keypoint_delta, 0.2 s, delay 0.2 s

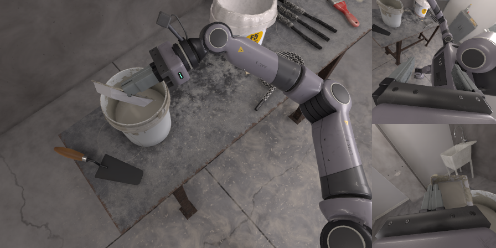R -161 471 315, -89 19 -41, -36 27 90, 2. L -68 342 -285, 44 54 71, 89 -35 -29, 94. Camera 819, -8 90 43, 100 8 0

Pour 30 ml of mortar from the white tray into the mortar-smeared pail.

R511519514485451523490455513 L500500500
